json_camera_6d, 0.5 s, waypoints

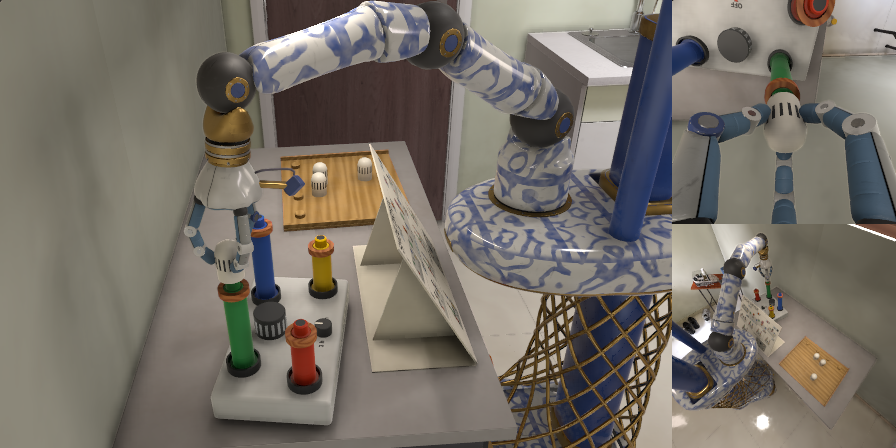R -153 45 875, -7 88 46, -46 38 -80, 32, tips 0 -23 146, 21 13 145, -22 13 146. Base. Camera 1552, -3 -86 -51
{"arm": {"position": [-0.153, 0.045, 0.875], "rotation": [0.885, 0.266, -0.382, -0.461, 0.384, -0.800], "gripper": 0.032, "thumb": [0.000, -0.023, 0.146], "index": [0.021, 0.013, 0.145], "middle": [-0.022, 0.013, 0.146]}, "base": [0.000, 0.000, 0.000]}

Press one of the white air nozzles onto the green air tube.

{"arm": {"position": [-0.153, 0.069, 0.889], "rotation": [0.885, 0.265, -0.383, -0.461, 0.377, -0.804], "gripper": 0.018, "thumb": [0.000, 0.006, 0.129], "index": [-0.015, -0.006, 0.120], "middle": [0.014, -0.009, 0.120]}, "base": [0.000, 0.000, 0.000]}
